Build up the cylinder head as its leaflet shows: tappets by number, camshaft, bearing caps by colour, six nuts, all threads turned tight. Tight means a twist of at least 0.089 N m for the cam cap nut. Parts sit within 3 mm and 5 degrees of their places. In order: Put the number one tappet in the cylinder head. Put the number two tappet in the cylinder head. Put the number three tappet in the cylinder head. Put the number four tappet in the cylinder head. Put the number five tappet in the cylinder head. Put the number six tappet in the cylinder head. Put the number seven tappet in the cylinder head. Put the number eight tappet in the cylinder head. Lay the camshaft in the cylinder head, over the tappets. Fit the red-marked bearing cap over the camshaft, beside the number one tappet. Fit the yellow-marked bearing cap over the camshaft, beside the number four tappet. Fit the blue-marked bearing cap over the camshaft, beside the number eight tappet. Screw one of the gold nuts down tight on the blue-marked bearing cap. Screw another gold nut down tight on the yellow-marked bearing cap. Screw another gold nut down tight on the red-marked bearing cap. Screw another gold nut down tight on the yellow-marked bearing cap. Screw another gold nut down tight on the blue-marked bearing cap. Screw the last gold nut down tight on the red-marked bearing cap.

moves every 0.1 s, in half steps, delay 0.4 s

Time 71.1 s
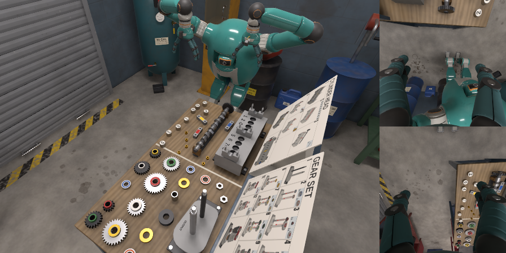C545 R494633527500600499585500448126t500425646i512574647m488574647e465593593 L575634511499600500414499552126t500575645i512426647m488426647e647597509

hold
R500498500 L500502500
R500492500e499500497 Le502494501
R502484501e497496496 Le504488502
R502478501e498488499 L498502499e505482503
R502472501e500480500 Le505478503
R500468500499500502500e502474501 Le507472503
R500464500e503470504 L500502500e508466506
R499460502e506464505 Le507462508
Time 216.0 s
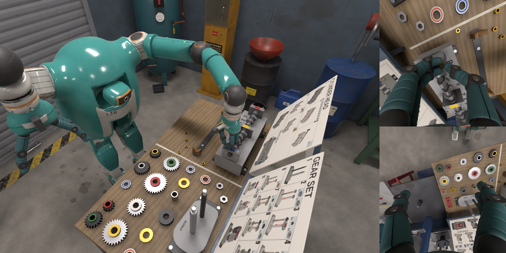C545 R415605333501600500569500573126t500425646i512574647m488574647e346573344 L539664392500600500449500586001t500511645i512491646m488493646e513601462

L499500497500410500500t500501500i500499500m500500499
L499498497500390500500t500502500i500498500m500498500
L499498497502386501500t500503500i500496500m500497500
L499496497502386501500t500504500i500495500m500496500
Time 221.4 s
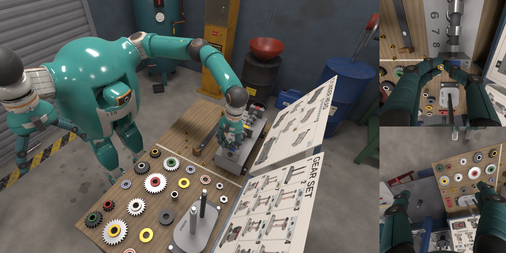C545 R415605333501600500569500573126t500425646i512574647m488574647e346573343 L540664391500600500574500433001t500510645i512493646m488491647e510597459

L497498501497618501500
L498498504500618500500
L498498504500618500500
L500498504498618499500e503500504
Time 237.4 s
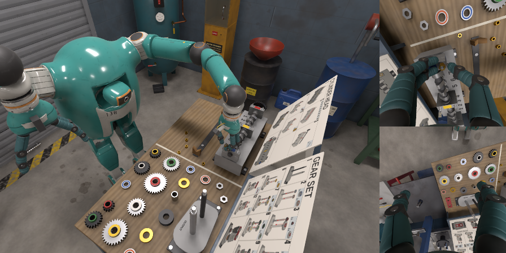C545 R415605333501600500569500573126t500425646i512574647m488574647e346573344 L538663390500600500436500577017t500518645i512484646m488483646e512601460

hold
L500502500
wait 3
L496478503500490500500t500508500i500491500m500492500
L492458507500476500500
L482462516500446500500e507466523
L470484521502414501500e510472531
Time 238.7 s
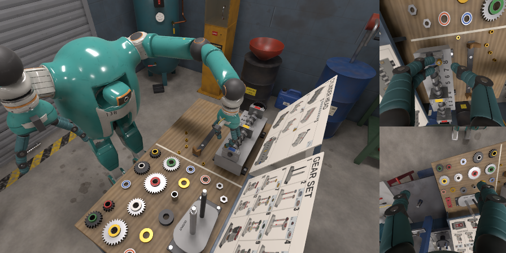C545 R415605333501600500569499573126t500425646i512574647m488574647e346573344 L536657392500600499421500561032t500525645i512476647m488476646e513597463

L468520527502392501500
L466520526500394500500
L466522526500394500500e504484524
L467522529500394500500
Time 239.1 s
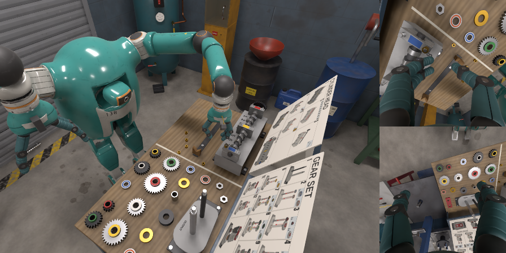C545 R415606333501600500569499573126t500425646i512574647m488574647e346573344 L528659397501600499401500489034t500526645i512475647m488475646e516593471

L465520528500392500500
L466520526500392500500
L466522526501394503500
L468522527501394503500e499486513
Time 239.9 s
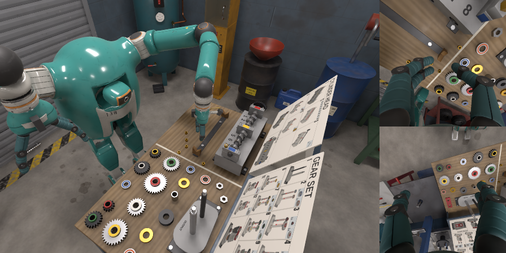C545 R415605333501600500569499573126t500425646i512574647m488574647e346573343 L513669409500600500515500401034t500526645i512475647m488475646e518589481

L469558523500402500500
L473572520500414500500e502518486
L482568514500446500500e502522481
L493554506500478500500e502524486
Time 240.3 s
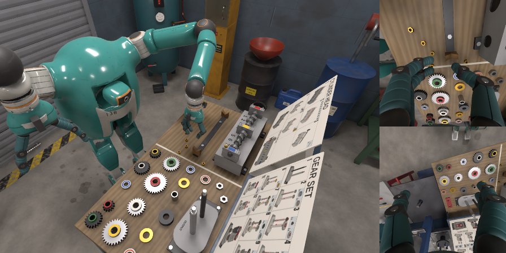C545 R415606333501600500569499573126t500425646i512574647m488574647e346573344 L505674415500600500582500443034t500526645i512475647m488475646e517587483

L499532502e502516492
L500508500500498500500
hold
hold
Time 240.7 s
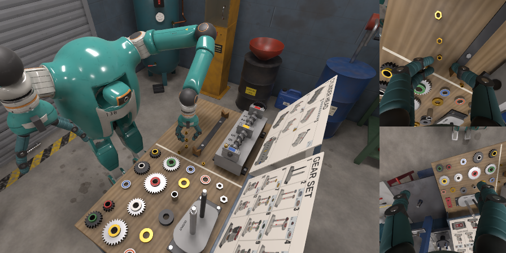C545 R415606333501600500569500573126t500425646i512574647m488574647e346573343 L500688419500600500600500499034t500526645i512475647m488475646e518590481

hold
hold
hold
L503498499
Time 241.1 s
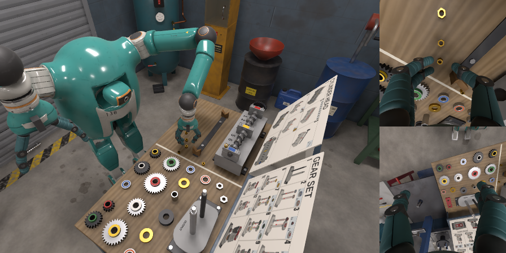C545 R415605333501600500569500573126t500425646i512574647m488574647e346573344 L499692420500600500600500502034t500526645i512475647m488475646e518592479

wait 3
L496510498t500496500i500505500m500505500
L495520496500498500500
L495528496t500496500i500505500m500505500
L497528496500498500500t500496500i500505500m500505500
L498524499t500496500i500505500m500505500
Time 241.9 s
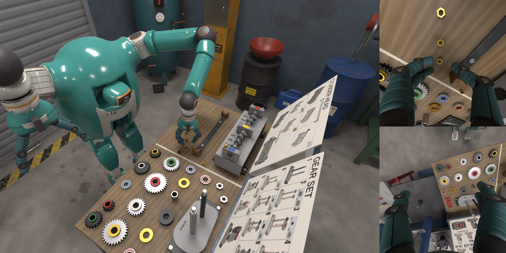C545 R415605333501600500569500573126t500425646i512574647m488574647e346573344 L500692420500600500600500502034t500526645i512475647m488475646e518592480

L500518500t500496500i500505500m500505500
Lt500496500i500505500m500505500
L500502500t500496500i500505500m500505500
Lt500496500i500505500m500505500
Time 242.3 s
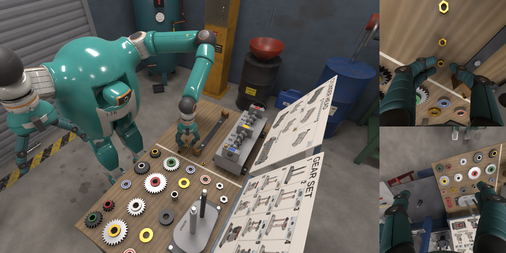C545 R415606333501600500569500573126t500425646i512574647m488574647e346573344 L499697419500600500600500503023t500521645i512481647m488481646e518595477

Lt500496500i500505500m500505500
Lt500496500i500505500m500505500
Lt500496500i500505500m500505500
Lt500501500i500505500m500499500
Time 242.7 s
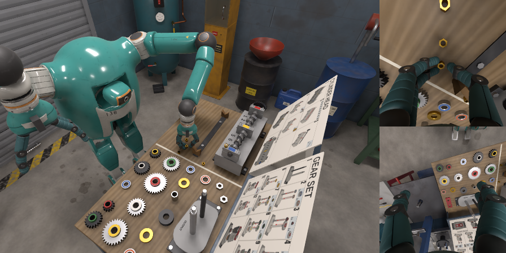C545 R415605333501600500569500573126t500425646i512574647m488574647e346573344 L499699419500600500600500503013t500516645i512486647m488487646e518597476

Lt500498499i500501499m500502499
Lt500494497i500502498m500504498
L502500501t500491496i500504497m500507497
L500480500i500505498
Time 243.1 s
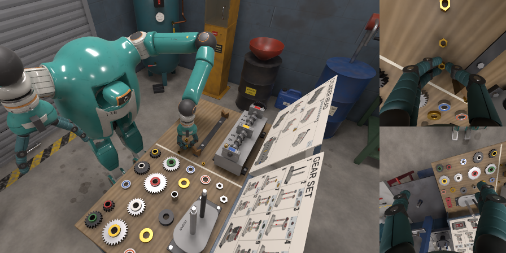C545 R415605333501600500569500573126t500425646i512574647m488574647e346573344 L499699419500600500600500503004t500513646i512491647m488491647e518597476

L503456499500498500500
L511432501500492500500t500494498
L522420504500484500500
L542418504500472500500
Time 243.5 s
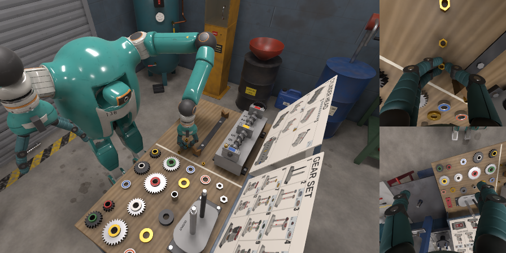C545 R415606333501600500569500573126t500425646i512574647m488574647e346573344 L499699419500600500600500503002t500511645i512492646m488492646e518597476

L562422505500460500500e497460540
L583436508500446500500e497470536
L600450509500434500500e499484530
L608458510501428503500
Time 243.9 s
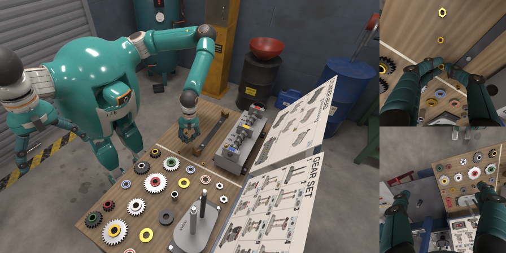C545 R415605333501600500569499573126t500425646i512574647m488574647e346573344 L501686419500600500600500510002t500511645i512493646m488492646e518590482

L610462510501428503500
L610462510500426500500
L609464509501428498500
L604464509501430498500
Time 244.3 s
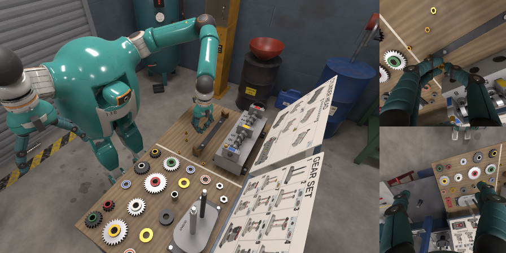C545 R415605333501600500569499573126t500425646i512574647m488574647e346573344 L519671421500600500588500548002t500511645i512493646m488492646e517583490

L594470506500436500500
L573482505500452500500
L547494504501470498500
L523498502501484498500
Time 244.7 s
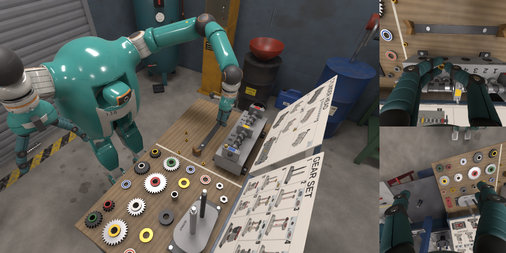C545 R415605333501600500569500573126t500425646i512574647m488574647e346573344 L543663423499600500549501587002t500511645i512493646m488492646e518584491

hold
hold
hold
hold
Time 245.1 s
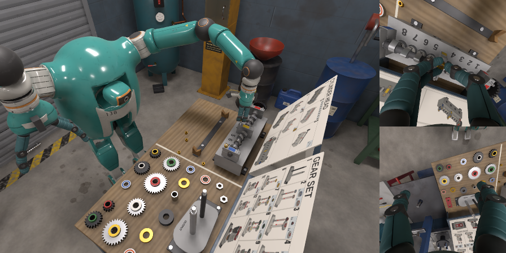C545 R415606333501600500569500573126t500425646i512574647m488574647e346573344 L559658425499600500514500599002t500511645i512493646m488492646e518586486

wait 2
L499506502497466496500
L497514501495434496500
L497518501495448497500
L498518499496474500500
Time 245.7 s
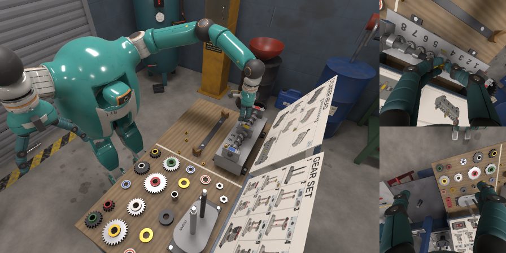C545 R415605333501600500569500573126t500425646i512574647m488574647e346573344 L560658425500600500511500599002t500511645i512493646m488492646e518587485

L500518500
L500516500500506500500
L502510501500550500500
L503504499500594500500e503508499
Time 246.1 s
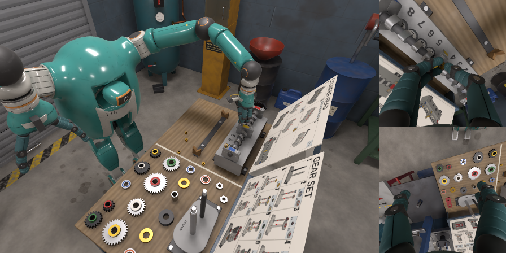C545 R415605333501600500569500573126t500425646i512574647m488574647e346573344 L560661425502600497478504597002t500511645i512493646m488492646e518586487

L504502500500614500500
L503502499500620500500
L503502499501620498500
L503502499501618498500
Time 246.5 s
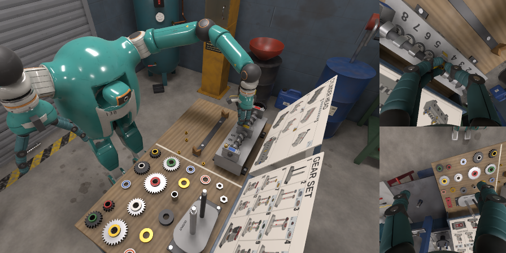C545 R415605333501600500569499573126t500425646i512574647m488574647e346573344 L560664425501600496501504600001t500511645i512493646m488493646e518588488

L503502499500618500500
L503502499500620500500
L503502499499620497500
L501502498499618497500e499506493
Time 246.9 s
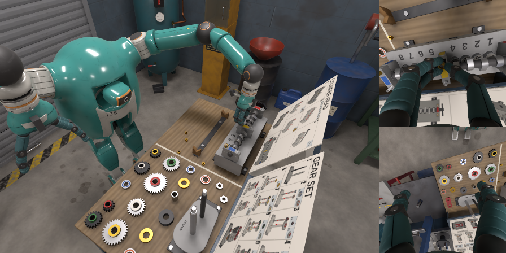C545 R415605333501600500569499573126t500425646i512574647m488574647e346573343 L560664425499600497578503562001t500511645i512493646m488493646e519590487

L501502498498618499500
L501502498500618500500
L500502500499620497500
L500502500499620497500
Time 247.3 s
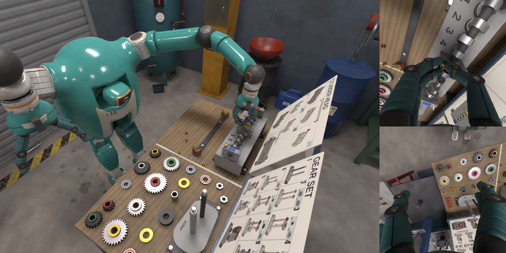C545 R415606333501600500569499573126t500425646i512574647m488574647e346573343 L561664425498600499597502478001t500511645i512493646m488493646e520594486

L500502500498620499500
L500500500498618499500e501500503
L502500501498618499500
L502500501498618499500
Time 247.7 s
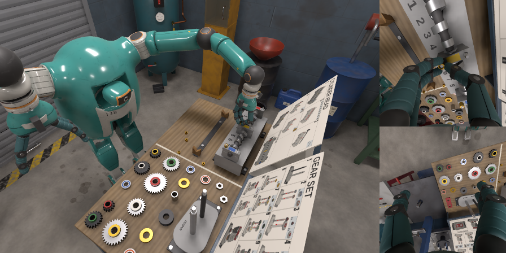C545 R415606333501600500569499573126t500425646i512574647m488574647e346573344 L560664424499600501543501410001t500511645i512493646m488492646e520595485

L501502503498618499500
L501502503498618499500
L501500503497618501500
L501500503497620501500
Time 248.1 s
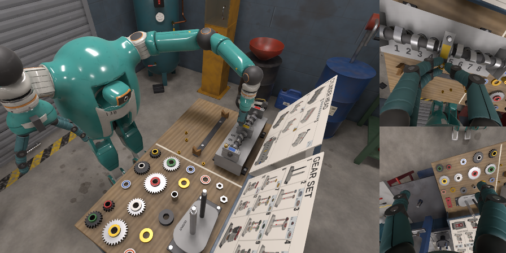C545 R415605333501600500569499573126t500425646i512574647m488574647e346573344 L560664424500600501457501410001t500511645i512493646m488493646e520596486

L501500503500620500500e501500503
L501500503500620500500
L502500501500618500500t500492497
L503500504498610499500
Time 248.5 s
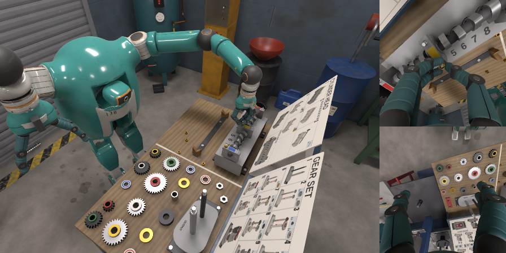C545 R415605333501600500569499573126t500425646i512574647m488574647e346573344 L559664424500600500403500477001t500512645i512493646m488493646e521598488

L502500501498568499500
L502500501500524500500
hold
hold
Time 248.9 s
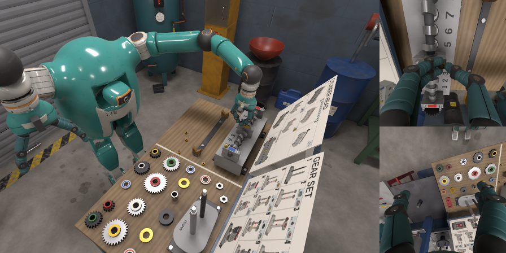C545 R415605333501600500569499573126t500425646i512574647m488574647e346573344 L559664425500600500421500562001t500512645i512493646m488493646e521599488

L501500498500452500500t500494498i500503499m500503499
L501500498500404500500t500498500i500501500m500501500
L501500498500388500500t500501500i500499500m500499500e498490495
L501498498502386501500t500502500i500497500m500498500
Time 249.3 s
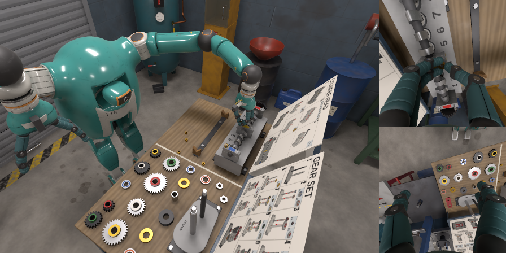C545 R415605333501600500569499573126t500425646i512574647m488574647e346573344 L559664425500600500435500576001t500511645i512493646m488493646e521600489

L501498498502384501500t500503500i500496500m500497500
L501498498500386500500t500503499i500495500m500496500
L503498499500386500500t500503499i500495500
L501498498500386500500i500497500
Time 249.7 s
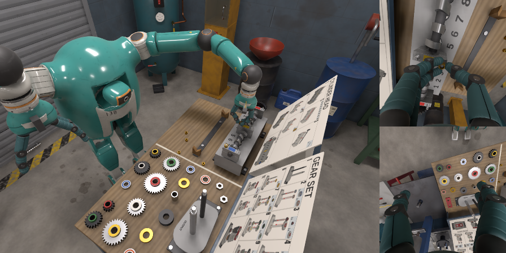C545 R415605333501600500569500573126t500425646i512574647m488574647e346573344 L560664425501600500402501520004t500513646i512493646m488492646e521599489

L502500496500386500500t500500501i500496500m500497500e498488495
L501500498500386500500m500497500
L503500499500386500500
L502498501500386500500
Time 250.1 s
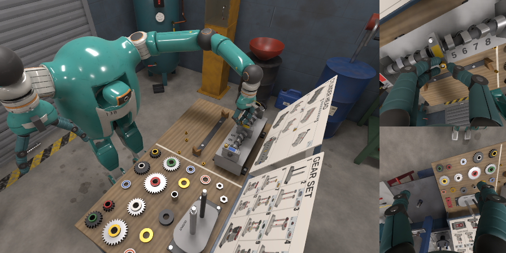C545 R415605333501600500569500573126t500425646i512574647m488574647e346573344 L560663424500600500422500438012t500517645i512488646m488488646e521597488

L502500501502386501500
L502500501502386501500t500501499m500499500
L502500501500386500500
L501500503500386500500
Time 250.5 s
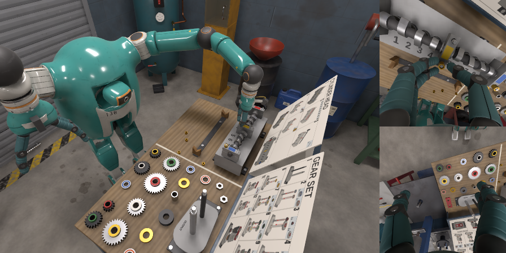C545 R415605333501600500569500573126t500425646i512574647m488574647e346573344 L560663424500600500496500400015t500516646i512485646m488485646e520596487

L501500503502386501500e495486496
L501500503502386501500
L499500502500388500500
L499500502500386500500
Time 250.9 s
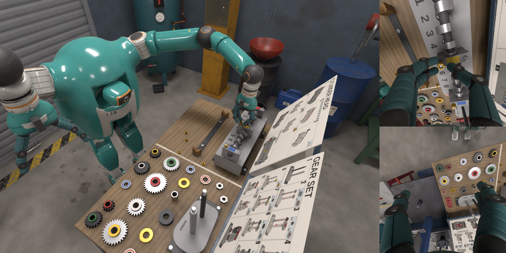C545 R415605333501600500569500573126t500425646i512574647m488574647e346573344 L561663424500600500573499432016t500517645i512484646m488484646e520595486

L499500502502386501500
L499502502502386501500
L497502501500386500500
L497502501500386500500
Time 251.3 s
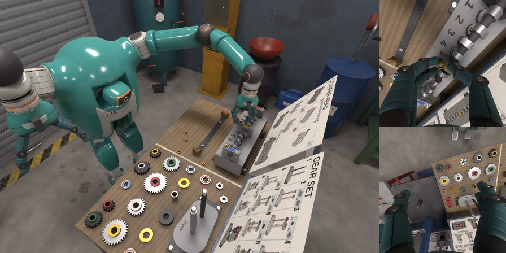C545 R415606333501600500569500573126t500425646i512574647m488574647e346573344 L561663425500600500599500511016t500517645i512484646m488484646e519592486

L497502501500386500500e497486492
L498504499502394501500
L498502499500434500500
hold
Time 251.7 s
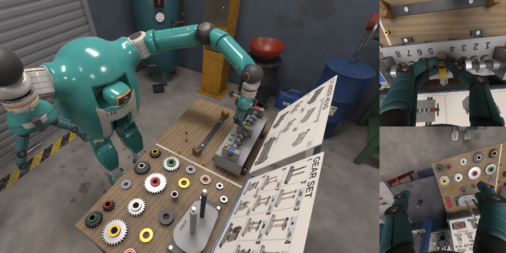C545 R415605333501600500569500573126t500425646i512574647m488574647e346573344 L560663425500600500556500583016t500517645i512484646m488484646e519591486

hold
L500500500500500500500
L500500500
L500500500500498500500t500497500i500503500m500503500
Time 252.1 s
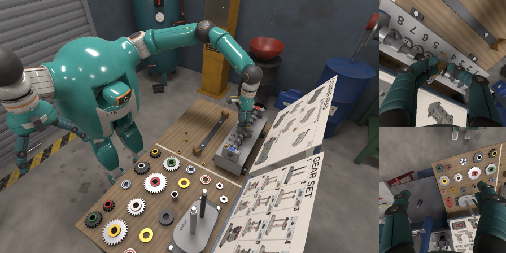C545 R415606333501600500569499573126t500425646i512574647m488574647e346573344 L560664425500600500498500600016t500517645i512484646m488484646e518588485

L500500500500484500500t500496500i500504500m500504500
L502498501502470501500
L500498500502466501500t500496500i500504500m500504500
L498500499500472500500t500496500i500504500m500504500
Lt500496500i500504500m500504500
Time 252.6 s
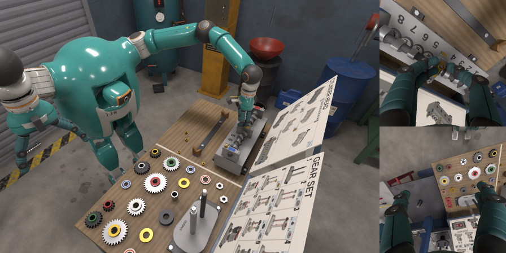C545 R415605333501600500569500573126t500425646i512574647m488574647e346573344 L560664425500600500497500600015t500517645i512485646m488485646e518588485

L500500500500508500500t500501500i500499500m500504500
L502500501500554500500i500499500m500504500
L502500501497596501500m500505500
L504500502497614501500t500496499i500503499m500501499
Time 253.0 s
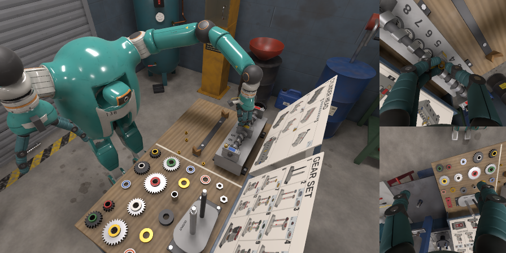C545 R415605333501600500569500573126t500425646i512574647m488574647e346573344 L560664425500600500475500597006t500512645i512489646m488489646e518588485

L502502501500618500500t500492497i500506498m500502498
L502502501501618498500t500490496i500509497m500504497
L502500501500618500500t500492497e502506501
L502500501500620500500
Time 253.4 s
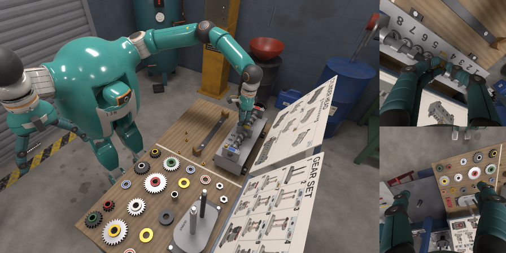C545 R415606333501600500569500573126t500425646i512574647m488574647e346573344 L560664425500600500511500599006t500514645i512488647m488493647e519589485

L500500500498620499500
L500500500498618499500
L502500501500618500500
L502500501500620500500
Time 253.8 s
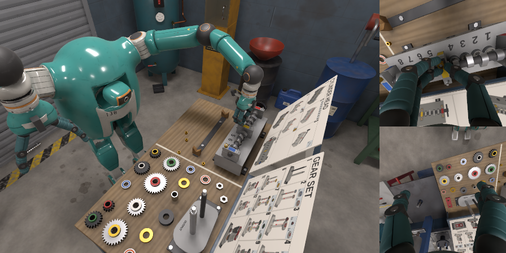C545 R415606333501600500569499573126t500425646i512574647m488574647e346573343 L561664425500600500584500554002t500510645i512488647m488494645e519592486

L501500503498618499500e501504503
L501500503498618499500
L503500504500618500500
L503500504500618500500
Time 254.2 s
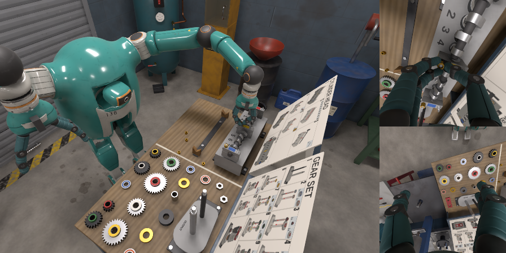C545 R415605333501600500569499573126t500425646i512574647m488574647e346573343 L561664424500600500594500467002t500511645i512489647m488494645e520594486

L503500504498618499500
L503500504498618499500
L503500504498618499500e500500504
L505500503498618499500
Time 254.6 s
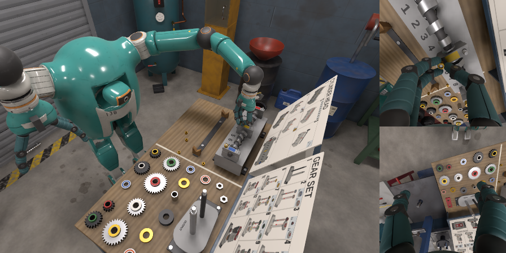C545 R415605333501600500569499573126t500425646i512574647m488574647e346573344 L560664424499600500533500405002t500511645i512489647m488494645e520596486

L505500503498620499500m500502500
L505500503498618499500
L504500502498618499500
L504500502498618499500
